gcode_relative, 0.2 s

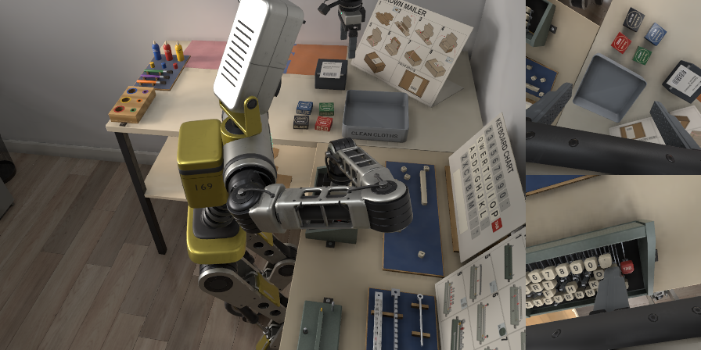R 283 -62 69, 0 0 -100, -27 -96 0, 0. L 387 392 315, 0 0 -100, 0 100 0, 110. Base. Camera 73 -932 1051, 1 73 -69, 99 -7 -7

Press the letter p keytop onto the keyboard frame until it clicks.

T1 G91 G1 X7.0 Y5.5 Z14.6 A-0.1 B-0.1 C3.5 S20.0
